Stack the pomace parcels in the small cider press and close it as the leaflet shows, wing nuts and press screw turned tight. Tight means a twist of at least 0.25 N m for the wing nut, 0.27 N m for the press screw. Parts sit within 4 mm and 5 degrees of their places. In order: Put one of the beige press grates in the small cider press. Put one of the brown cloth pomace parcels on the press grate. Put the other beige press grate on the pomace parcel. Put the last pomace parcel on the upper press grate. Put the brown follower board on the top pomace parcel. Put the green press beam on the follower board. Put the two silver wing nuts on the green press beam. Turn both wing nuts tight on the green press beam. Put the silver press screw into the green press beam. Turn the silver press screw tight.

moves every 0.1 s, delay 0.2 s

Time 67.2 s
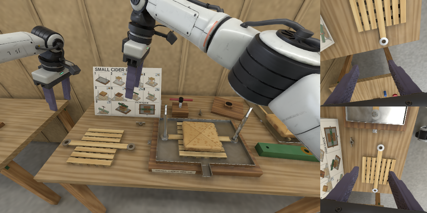C538 R475561351474597503488500401070e540517295 L393583361467594504488500401069e399520285 E500538

R501500501
L501500500
R501500500
L500500500500501500500
hold
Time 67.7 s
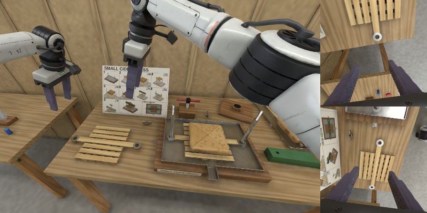C538 R475561351474597503488500401070e541517295 L393583361467594504488500401069e399520285 E500538

hold
hold
R500508499 L500506499
R499519498 L499515497500500499500
R498534498 L497527495499499497500
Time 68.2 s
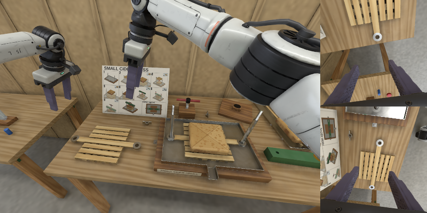C538 R475562350474597503488500401070e542518296 L393584361467594505487500401069e399520285 E500538

R497546497500499500500 L496537494500499496500
R497553496 L497544493500499496500
R497555496500499500500e510526506 L496545492499499496500
R497555496 L496546491499499496500
R497554496500499500500 L496546491500499496500
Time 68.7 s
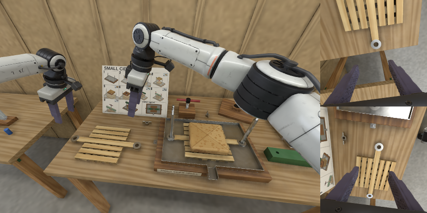C538 R474587349474597503489500401070e549531299 L392604358473596503489500401069e394529283 E500538

R497554496 L497544492500499496500
R497554496500499500500 L497540493500499496500
R497553496 L498530495500499497500
R497549497e495523497 L498519497
R498538497500499500500 L499509498500500499500
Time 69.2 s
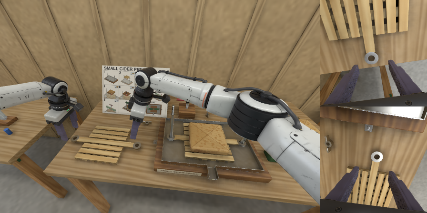C538 R472616347474597502491500400070e549547299 L390626353479598502491500400069e391539281 E500538

R498524498
R499512499
hold
hold
hold
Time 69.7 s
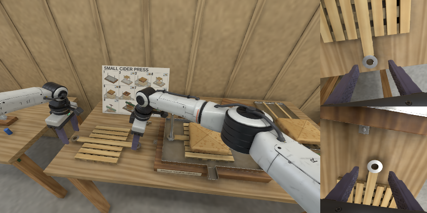C538 R472628346474597502492500400070e547552298 L390628353480598502491500400069e391540281 E500538

R501504500500501500500 L500503504500501500500
R501510499500502500500 L500508507500503501500
R500515499500503500500 L501514506
R500517499 L500517503
R500515499 L499516501
R500512500 L500513500
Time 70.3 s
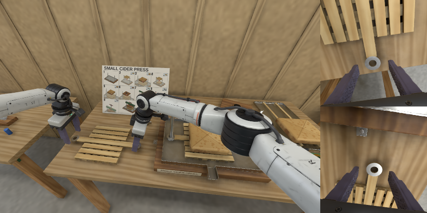C538 R472633345474597503488500401070e547555298 L390632355479598502488500401069e393543283 E500538

R500506500 L500507500
hold
R500500500500501500500
R500500500500501500460 L500500500500500500460
R500500500500500500460 L500500500500500500460
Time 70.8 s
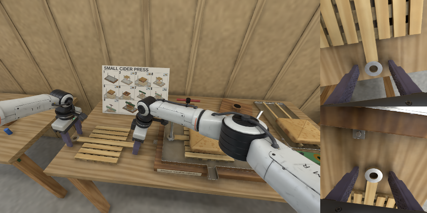C538 R472637345474597503488500401070e547557297 L390637355479598503488500401069e394545284 E500538

R500500500500500500460 L500500500500501500460
R500500500500500500460
R499500500500500500461 L500500500500500500460
L500500500500500500490
L500500500500500500490
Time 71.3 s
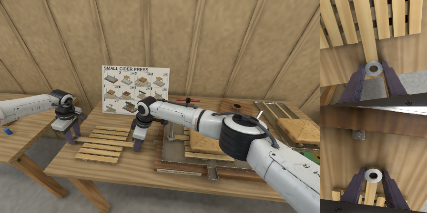C538 R472637345474597503488500401039e547557297 L390637355479598503487500401039e394545284 E500538

L500500500500500500490
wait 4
R500492500 L500492500
R500483500 L501483500
R503474500e509484505 L503473501
R506468500e514481505 L507468500
R513461500e523479505 L513461499
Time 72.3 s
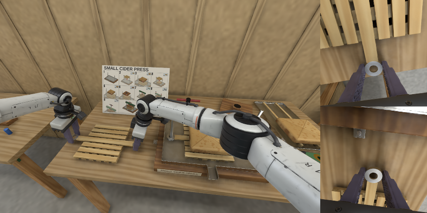C538 R472632345475597503488500401040e549554298 L390632355479598503487500401040e393541283 E500538

R519457499500499501500e527479506 L519457499499499499500
R522454500e528478504 L522454499499499498500
R522454500500499502500e529477502 L522454499499499496500
R522455499500500503500 L522455498499500493500e502480500
R522455499500500503500 L522455498499500492500
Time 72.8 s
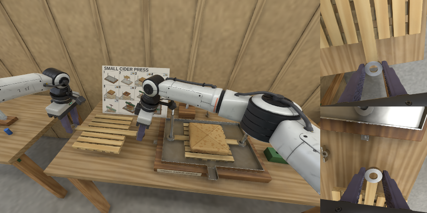C538 R481611345474596504488501401040e563542301 L398611355481598502488500401040e392531282 E500538

R523454500500500503500 L523454499499500491500
R523454500500500504500 L523455499498500491500
R523455500500500504500 L523455499498500491500
R524456500500500503500 L524456499499500492500
R528459499500500503500 L528459498499500492500
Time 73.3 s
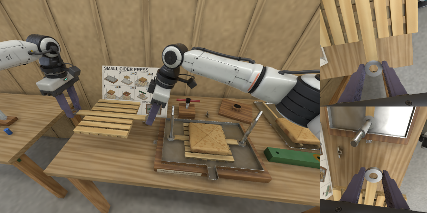C538 R493586345467594504488501401040e577532299 L411586354496600500488500401040e395522282 E500538

R534464499500500504500e529487490 L534463498499500492500
R541473499500500504500e534492487 L541472498499499492500
R546481499500500504500e536497485 L545481498499499492500
R549490499500500503500 L548490498499500491500
R550495499500500503500 L549495498499500491500
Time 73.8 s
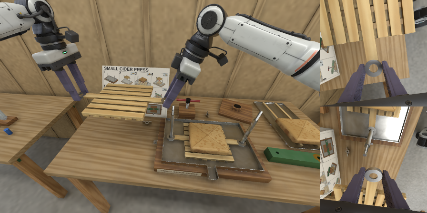C538 R511567345460592505489500401040e594527293 L429567354511599499489500401040e401516285 E500538

R551499499500500503500 L550499498499500491500e512500507
R551501499500500503500 L550500498499500492500
R551500499500500503500 L550500498499500492500
R551500498500500502500 L550501498499500491500
R550501498500501503500 L550502498499500491500
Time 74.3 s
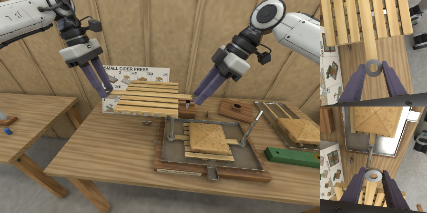C538 R538565344454589505490500401040e612532283 L457564353527596497490500401040e408516289 E500538

R550502499500501503500 L550503498499500491500
R551504499501500503500e519503479 L550504498499500492500
R550506499501500503500 L550507498500500492500
R550509499501501503500 L549509498500500491500
R549511499500501502500 L549511499499500491500
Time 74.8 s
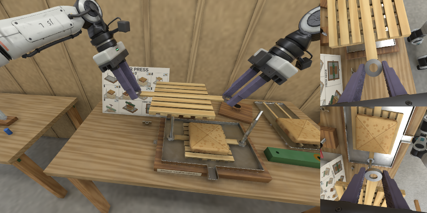C538 R565567344448585505491500400040e622535272 L484566352542591495490500401040e417520293 E500538

R548512499500501502500 L548512499499499491500
R546512499500501502500 L545512498499499492500
R535509499 L535510499500500494500e515508505
R523506500 L523507500500500497500e511504502
R511503500500501500500 L511504500500500498500e505503501
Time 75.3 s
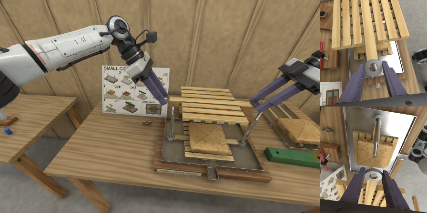C538 R591573343443582505491500400040e626538267 L510572351555583494490499400040e426526297 E500538

Le502501501
hold
hold
R500503501 L499503500
R500508501 L500508500
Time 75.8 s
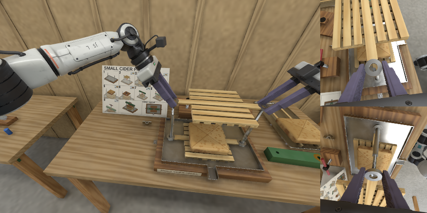C538 R595574343443582506490500400040e626538267 L514573351557582494490500400040e428527298 E500538

R500514501 L500514500
R500519501 L500518500
R500522500 L500522500
R501523500e503504495 L500523500
R501523500 L500524500
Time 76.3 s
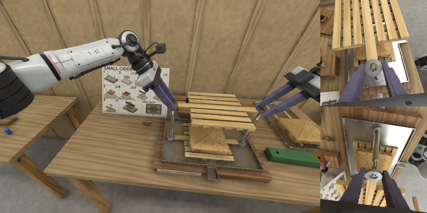C538 R595581344443582505490500400040e626541266 L514580351557582494490500400040e427531298 E500538

R500524500 L500525500
R500527500 L499527500
R500530500 L500529500
R501534500 L500534499
R501536500 L500538500
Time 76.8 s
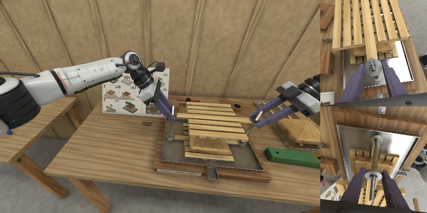C538 R595595344443582506490500400040e627546265 L514594351557582494490500400040e426539298 E500538

R500532500 L500534500
R500525500 L500527500
R500518500 L500519500
R500513500500500500520 L500514500500500501520
R500507500 L499507500
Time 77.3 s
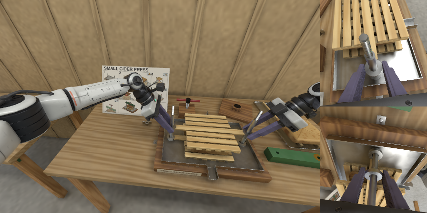C538 R595612344443582506490500400040e626551265 L514612351557582494490500401040e428547298 E500538

hold
hold
R500500500
L500500500
hold
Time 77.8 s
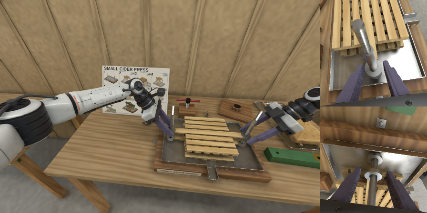C538 R595615344443582506490500400060e626552266 L514615351557582494490500401056e428548298 E500538

hold
hold
R505493499 L495494500
R511485499 L489485501
R518475498 L481474502
R522467498501499500460 L477467501500498499460
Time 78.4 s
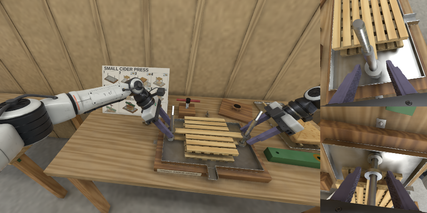C538 R597613344443582506490500400060e626551265 L513613351557582494490500400060e426547298 E500538

R521460498504494498460 L480462498499491499460
R516456498508489496460e502481501 L486459493498483499460e466471488
R509452499513482493500e503478498 L493457487497475498500
R503449500517477491500 L498455482497468497460
R498449504518475490500 L502457482496465497463
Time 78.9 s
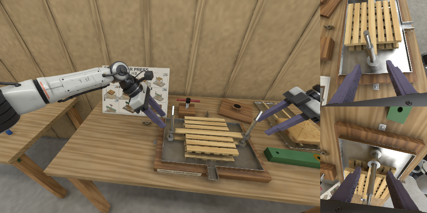C538 R607593343446584507502509400060e627542265 L503593350558581504509498400047e409533293 E500538

R494453508519474490500 L503460486495464496500
R485463517519473490500 L507469498495464496500
R476473525520473489460 L510478510495464497500
R468486532519474490472 L513486525495464497500
R463495536518475491500e484495518 L514490537496463497500
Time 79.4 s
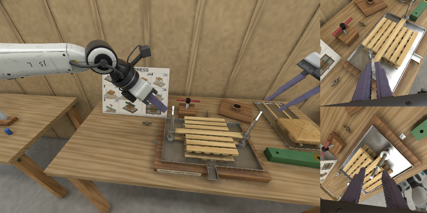C538 R602569348457589514551537423020e625534269 L505573345550579536568490427000e407511286 E500538

R460499538518476491500 L510488543497463497500
R459500538518476491500 L505484543497464497500e551484505
R459504538519476491500 L501481540497466496500
R461510537519476491500 L499482535497470497500
R463517535519475490500 L499486525498478498500
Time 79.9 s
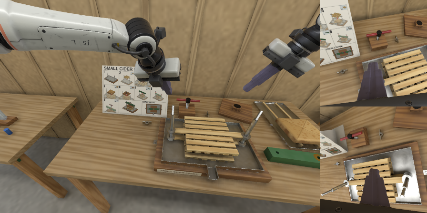C538 R581566367463589526585544471000e614533281 L510565365523580555597482486000e433501290 E500538

R465523534520475490500 L500491515499486499500
R468528530519476491500 L499496507500493499500
R472528526517478492500
R480522519513484494500
R488514511508491496500
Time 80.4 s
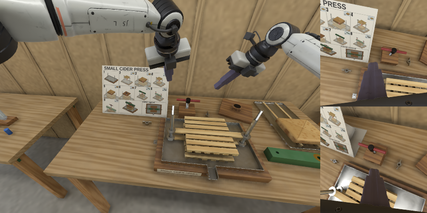C538 R562577385463584540592528526000e605540288 L509559375508582557597479515000e444502291 E500538

R496507505504496498500
hold
hold
hold
hold
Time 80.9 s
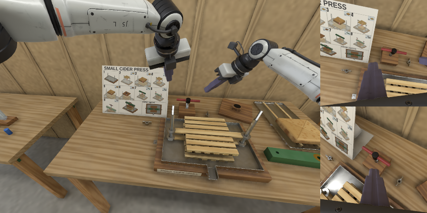C538 R557583389462581544589520541000e603543289 L509560375509581558597479515000e443502291 E500538

hold
B500500496
B500500490
B500500482
B500500475
R501500499 L501500500 B500500468
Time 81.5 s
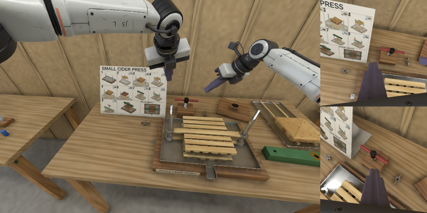C538 R557583389462581544589520540000e603543290 L509560375509581558597479515000e443502290 E500538

L502500500 B500500461
B500500454
R501500500 B500500448
B500500443
B500500438
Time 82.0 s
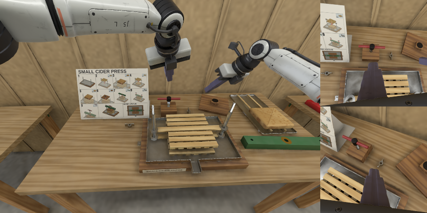C538 R558583389462581544589520540000e604543289 L510560375509581557597479515000e444502291 E500538

L501500500 B500500433
B500500429
R501500500 B500500425
B500500422
B500500420
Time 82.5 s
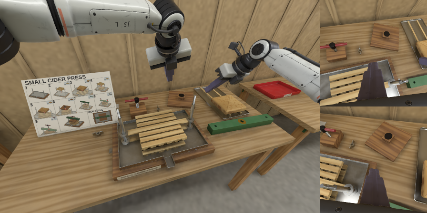C538 R558583389462581544589520540000e604543289 L510560375508581557597479515000e444502291 E500538

R500500499 B500500418
B500500417
B500500416
B500500416
B500500417
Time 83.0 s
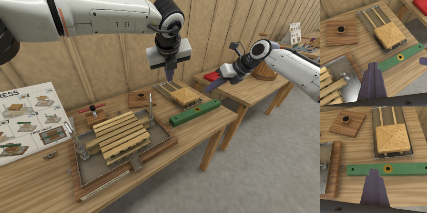C538 R558583389462581544589520540000e601543292 L510560375508581557597479515000e442502289 E500538

B500500419
B500500422
B500500424
B500500428
B500500432
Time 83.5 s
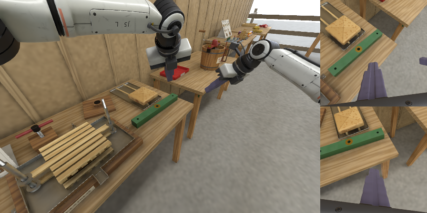C538 R558583389462581544589520541000e604543288 L510560375508581557597479515000e444502291 E500538

B500500436
B500500441
R499500500 B500500447
L499500500 B500500453
B500500459
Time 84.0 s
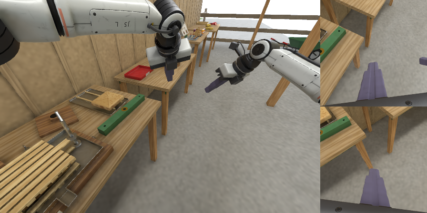C538 R558583389462581544589520541000e604543289 L510560375508581558597479515000e444502291 E500538

R499500501 B500500466
B500500473
L499500500 B500500480
R499500500 B500500487
R498500500 L498500500
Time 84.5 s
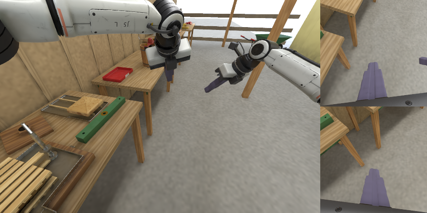C538 R558583389462581544589520541000e603543290 L510560375508581558597479515000e443502290 E500538

B505500499
B514500500
B525500500
R501502502 B535500500
L500501502 B544500499
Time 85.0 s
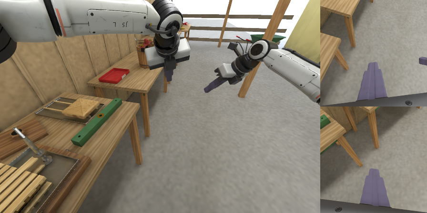C538 R557582389462581544589520540000e603543289 L509559375509581558597479515000e443502291 E500538

B551500499
B558500499
B563500500
B566500500
B567500500
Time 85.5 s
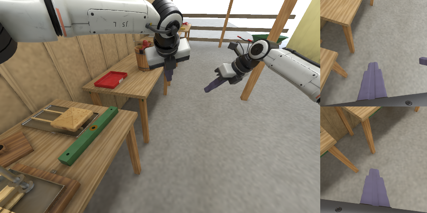C538 R557582389462581544589520540000e603543289 L509559375509581558597479515000e443502291 E500538

B566500499
B564500499
B560500499
B555500500
B548500500
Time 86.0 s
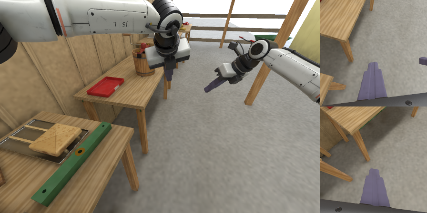C538 R557583389462581544589520540000e603543289 L509560375509581557597479515000e444502291 E500538

B540500500
B530500500
B520500500
B510500500
B502500503
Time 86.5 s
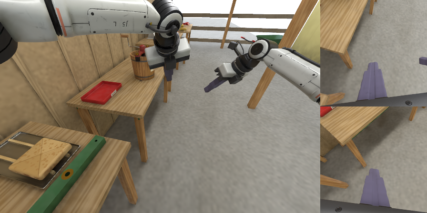C538 R557583389462582544589520540000e603543289 L509560375509581557597479515000e444502290 E500538

B499500509
B500500518
B501500528
R499501501 L499501501 B501500537
R498500500 B500500545
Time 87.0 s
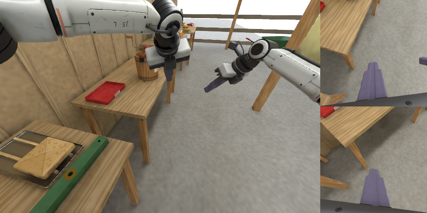C538 R557583389462581544589520541000e603543289 L509560375508581558597479515000e443502291 E500538

B500500552
L499500500 B500500558
B500500564
R499500501 L499500500 B500500570
B500500574
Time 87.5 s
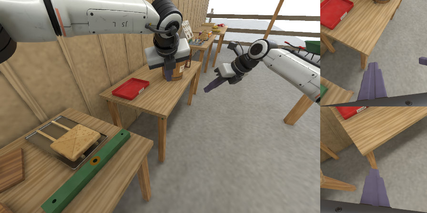C538 R557583389462581544589520541000e603543289 L509560375509581558597479515000e443502291 E500538

L499500500 B500500577
R500500500500500500500 B500500580
B500500581
B500500581
B500500581
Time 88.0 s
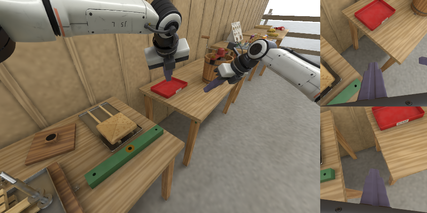C538 R556583390462582543589520541000e602543289 L509560375509581558597479515000e443502291 E500538

B500500580
B500500576
B500500572
B500500568
B500500563
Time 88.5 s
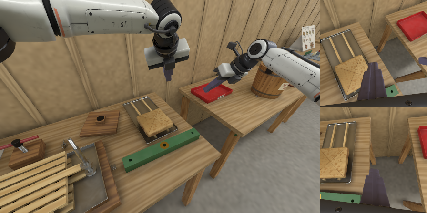C538 R556583390462582543589520541000e602543289 L509560375509581558597479515000e443502291 E500538

R501500499 B500500557
B500500550
R502500500 B500500542
L501500500 B500500533
B500500525
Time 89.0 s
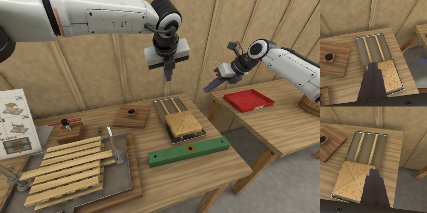C538 R557583389462582544589520541000e603543289 L509560375509581558597479515000e443502291 E500538

L502500499 B500500517
R502500499
hold
L501500500
hold
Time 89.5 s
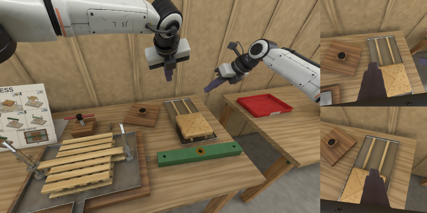C538 R557583389462582544589520541000e603543289 L509560375509581558597479515000e443502291 E500538

hold
hold
hold
R502507499 L501507500
R505516498500501500500 L503517499
R510529496 L506530498500501500500
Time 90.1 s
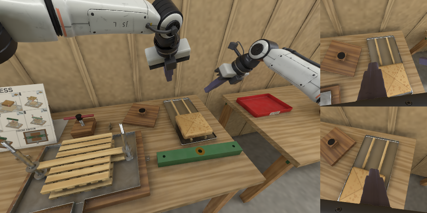C538 R558584389462581544589520541000e604543289 L510561375509581558597479515000e444502291 E500538

R513540494500502500500 L509540498
R515546493500502500500 L509547498500501500500
R516548492500502500500 L509550498500502500500
R515547492500502500500 L510550497
R514543493e507514490 L510550497500501500500
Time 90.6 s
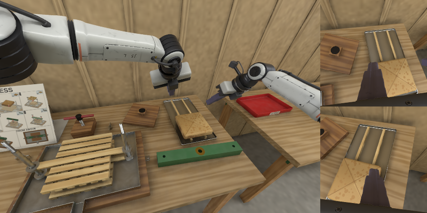C538 R564605386463582545590520538000e609554283 L514583374510581557597479513000e446511295 E500538

R511532495500501500500 L510550498500501500500
R508521497500501500500 L509549498
R503510499 L509547497500502500500e514523503
L509544497e512528503
R499500500 L507534498e506529503
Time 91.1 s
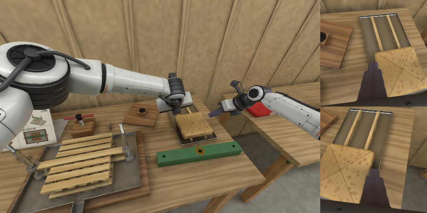C538 R570620384464581546591520536000e611559280 L519610372511582557597479511000e453524298 E500538

L503522499e502521502
L502509500
hold
hold
hold
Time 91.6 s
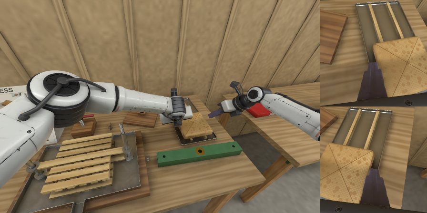C538 R569620384464581546591520536000e611559280 L521620372511582557597479510000e455534299 E500538

R500505499 L499505499500501500500
R500511499500501500500 L499512499
R500518499 L499519499
R500521500 L500521500
R500519500 L501519500e500518499
R499514500 L501514500501500500500e500517500
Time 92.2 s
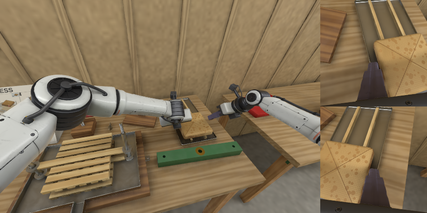C538 R569626383465582546591520535000e610562280 L521626371512582557597480510000e456538299 E500538

R495507498 L504507501
R490502497 L510502502
R488500497 L514500503
R487500497 L514500503
R486500497 L512500502
